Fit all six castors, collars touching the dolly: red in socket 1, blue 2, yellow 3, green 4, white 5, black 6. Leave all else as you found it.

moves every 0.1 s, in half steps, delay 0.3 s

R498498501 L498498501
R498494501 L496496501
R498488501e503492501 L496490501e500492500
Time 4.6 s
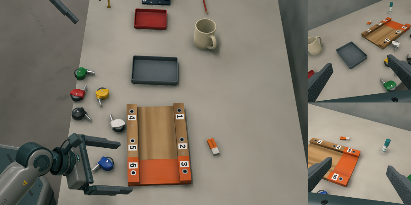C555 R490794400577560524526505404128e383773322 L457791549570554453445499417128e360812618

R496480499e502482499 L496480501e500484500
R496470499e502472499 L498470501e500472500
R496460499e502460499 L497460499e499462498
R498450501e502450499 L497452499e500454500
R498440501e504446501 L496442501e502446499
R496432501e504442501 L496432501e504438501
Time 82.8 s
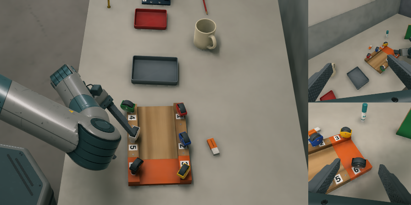C555 R487815431561568460444501417089e474737385 L457716549570554453445499417128e360737618

hold
hold
hold
hold
hold
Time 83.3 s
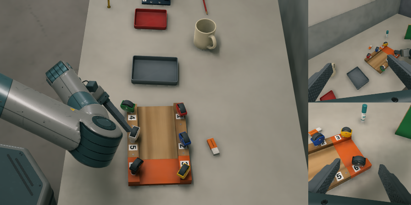C555 R486814431561568460444501417089e475737386 L457716549570554453445499417128e360737618

hold
hold
hold
hold
hold
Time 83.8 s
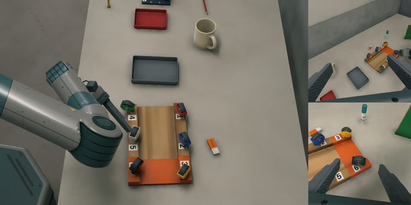C555 R486814431561568460444501417089e475737386 L457716549570554453445499417128e360737618

done
